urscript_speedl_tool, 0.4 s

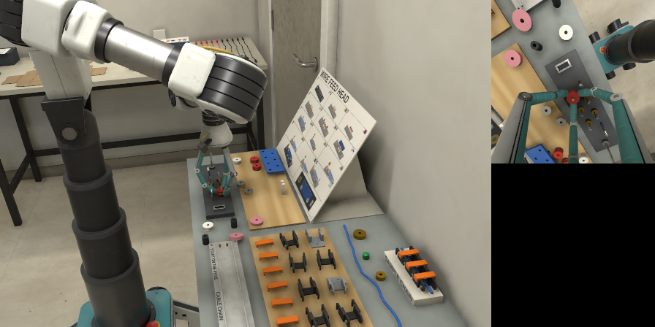R -104 680 1081, 0 100 0, -65 0 76, 21, tips 0 -17 198, 15 8 199, -14 9 198. Camera 715, -3 49 87, 100 5 0

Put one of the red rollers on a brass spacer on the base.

speedl(in_tool([0.000, 0.002, -0.005, 0.00, 0.00, 0.02]), a=5)
rq_move(217)
set_thumb([0.000, -0.028, 0.007])
set_index([0.035, 0.022, 0.011])
set_middle([-0.035, 0.022, 0.011])
